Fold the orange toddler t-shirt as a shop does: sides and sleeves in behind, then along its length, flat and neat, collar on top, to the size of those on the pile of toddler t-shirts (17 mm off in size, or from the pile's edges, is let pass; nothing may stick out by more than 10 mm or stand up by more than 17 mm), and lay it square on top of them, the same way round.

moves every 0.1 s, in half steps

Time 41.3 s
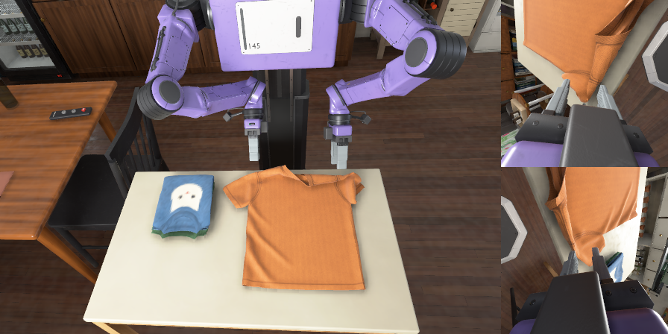C550 R484708426496576435495435424030e433627411 L550710415497582444490556582055e584604399

L482510469521470517500
L484510474521468517500
L485508477521468517500
L486508478522468515500
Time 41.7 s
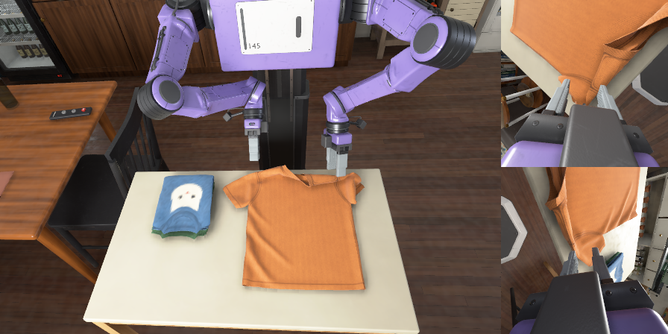C550 R484708427496576435495435424030e433627411 L548712411498588453472545585055e587599400

L485508480522468515500
L486508482520466514500
L486508484520464514500
L487506485518464513500
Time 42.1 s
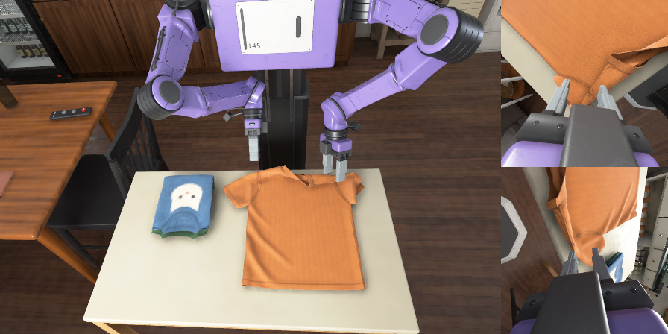C550 R484708426496576435495435424030e433627411 L546713408498592462454533582055e590596401

L489506486518464513500
L488506488518464513500
L490506488516464512500
L489506490517464511500
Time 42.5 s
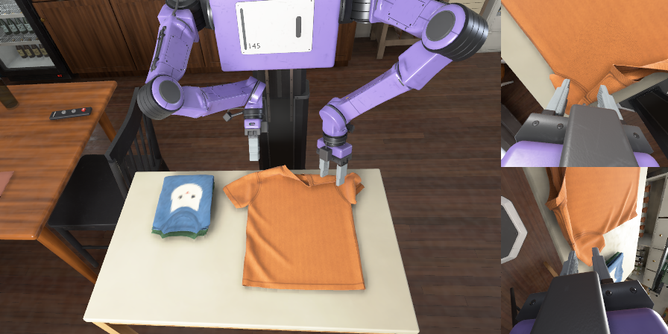C550 R484708426496576435495435424030e433627411 L544714406499596471437522574055e592595402

L489506490515464510500
L490508493515462510500
L490508493514462507500
L492508494514460507500
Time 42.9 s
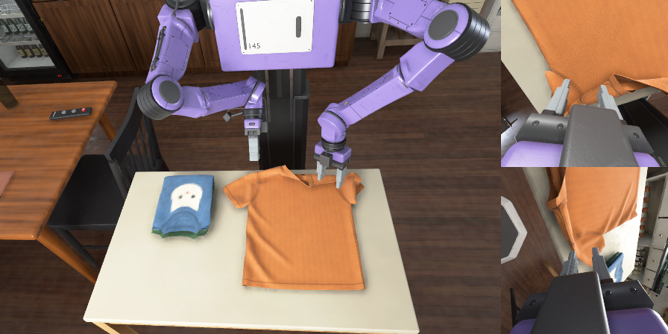C550 R484708426496576435495435424030e433627411 L542716404499598478422513562055e593596402

L492508494515456505500
L492508494517454506500
L489508495518450504500
L489508495518450504500
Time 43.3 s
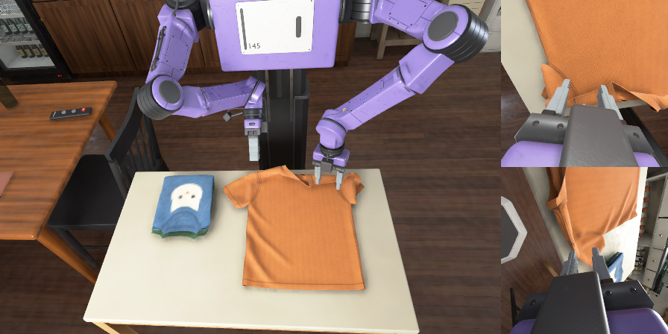C550 R484708426496576435495435424030e433627411 L541717403500599486410506542055e592597402

L490508497516450503500
L491508496516454503500
L492510498514458503500
L495512497512466503500
